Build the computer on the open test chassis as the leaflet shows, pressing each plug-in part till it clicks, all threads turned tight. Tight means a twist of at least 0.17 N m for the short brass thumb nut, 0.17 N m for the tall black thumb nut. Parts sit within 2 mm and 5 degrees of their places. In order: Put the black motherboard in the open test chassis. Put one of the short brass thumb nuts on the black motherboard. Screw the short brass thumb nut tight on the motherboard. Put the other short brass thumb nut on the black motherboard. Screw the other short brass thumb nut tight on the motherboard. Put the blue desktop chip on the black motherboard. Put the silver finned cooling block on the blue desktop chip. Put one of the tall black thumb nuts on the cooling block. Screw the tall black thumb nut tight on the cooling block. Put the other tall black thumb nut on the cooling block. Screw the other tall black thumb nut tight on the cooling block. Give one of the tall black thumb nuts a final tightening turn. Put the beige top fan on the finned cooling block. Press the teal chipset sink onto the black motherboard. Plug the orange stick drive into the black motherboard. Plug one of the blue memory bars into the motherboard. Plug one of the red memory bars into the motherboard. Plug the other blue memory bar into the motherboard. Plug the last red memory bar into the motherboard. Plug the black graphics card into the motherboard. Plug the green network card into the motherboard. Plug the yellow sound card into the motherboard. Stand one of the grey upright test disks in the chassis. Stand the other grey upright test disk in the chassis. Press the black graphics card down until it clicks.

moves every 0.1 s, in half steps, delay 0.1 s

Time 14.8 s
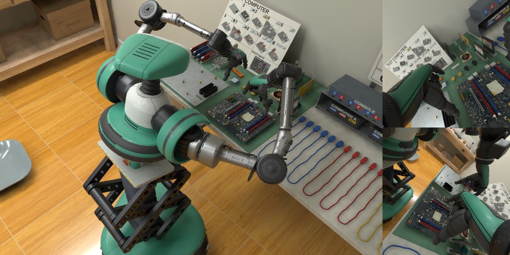C547 R557726501500600500435500576072t515488623i515606624m506544574r490540567l478539560e559720416 L542726544500600500424500435072t515512623i515395624m506456574r490459566l479461560e457682583

hold
hold
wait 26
R500508500t500504501i500496501 L500508500t500496501i500510502
R500518500t500510501i500491501 L500518500t500490501i500516501
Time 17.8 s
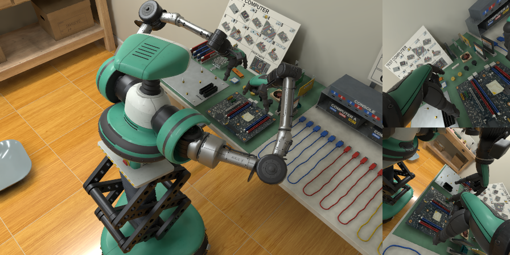C547 R557726501500600500435500576072t515488623i515605624m506544574r490540567l478539560e558720415 L541726544500600500424500435071t515512623i515395624m506456574r490459566l479461560e457682583

R500536500t500511501i500489501 L500536500t500489501i500516497
R503554501t500511500i500487497 L502554499t500489500i500512491
R503576501t500510495i500487489 L503576501t500490495i501511483
R504590500t500512488i501486483 L504590500t500488488i501510486e515528507
